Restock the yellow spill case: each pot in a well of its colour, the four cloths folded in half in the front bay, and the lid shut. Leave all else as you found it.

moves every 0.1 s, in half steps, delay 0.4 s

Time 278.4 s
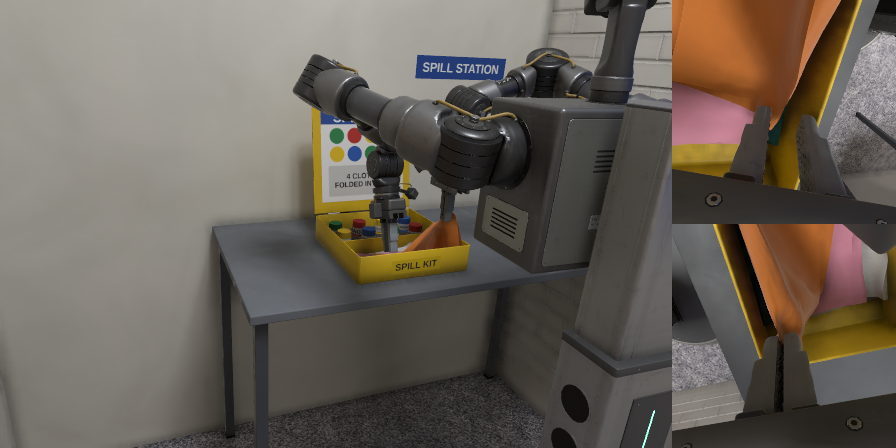C519 R577602559500600500465500594003e632509574 L541619542511595471533469411022e495519527

L502516501
L504520499
L504522499
L503522499
L502522501
L504520501
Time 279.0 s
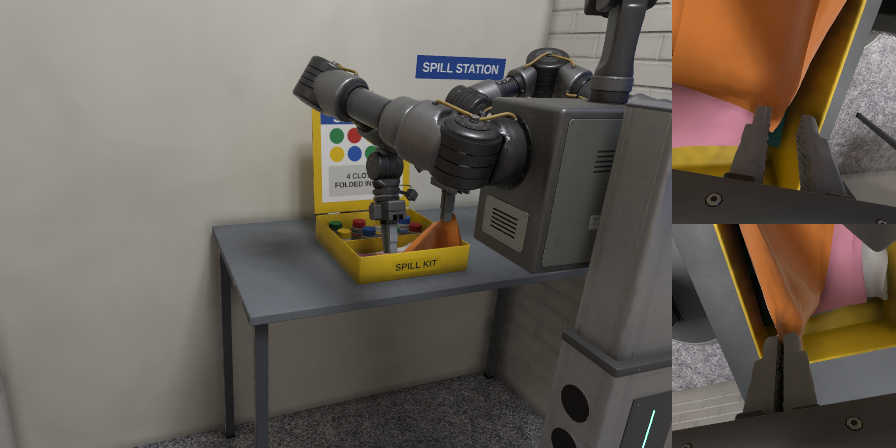C519 R577602559500600500465500594003e632509574 L541620542511595471533469411022e495520527

L504518501
L502510501
L500504500
hold
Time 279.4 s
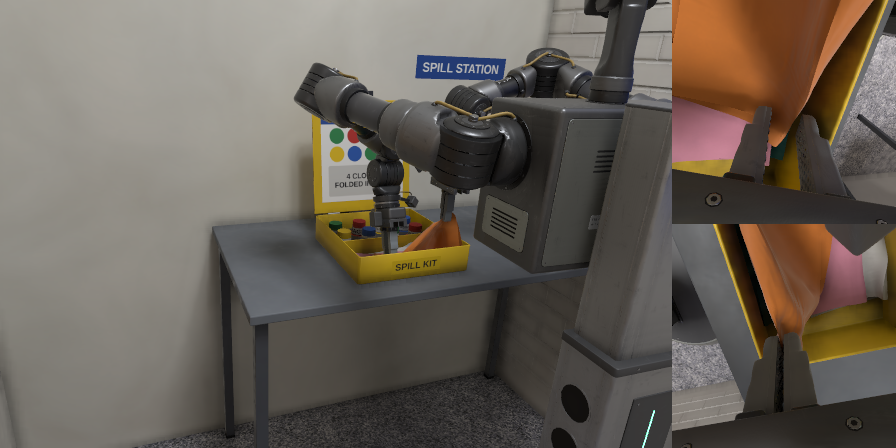C519 R577602559500600500465500594003e632509574 L542625542511595471533469411022e496523528

hold
L501500498499500502497
hold
hold
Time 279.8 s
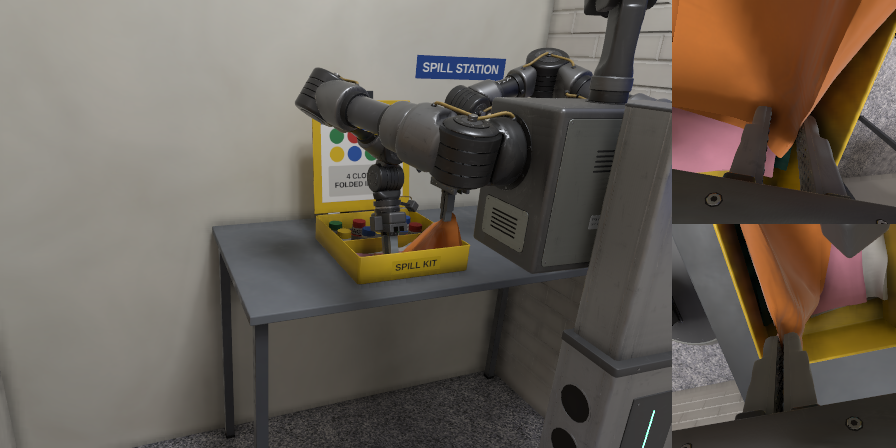C519 R577602559500600500465500594003e632509574 L542628542511595471533469411022e496525529

L500498500500500500497
hold
L500500500501500498497
hold
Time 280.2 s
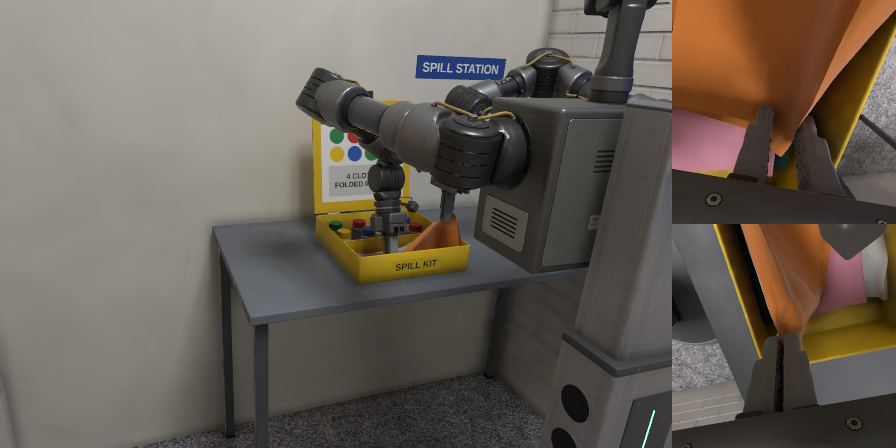C519 R577602559500600500465500594003e632509574 L542628542510595471533469411019e497525530

L500500500500500500497
hold
L502500501500500500497
hold
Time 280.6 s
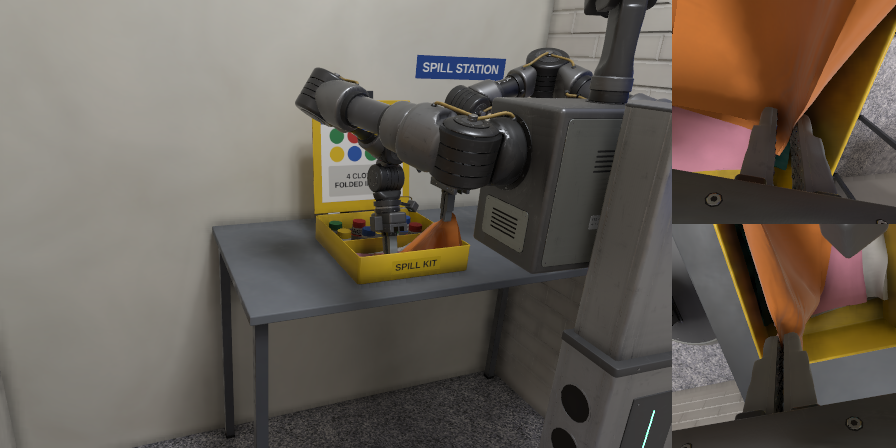C519 R577602559500600500465500594003e632509574 L542628542511595471533469411013e496525529

L500500500500500500497
hold
hold
L501500498500500500508
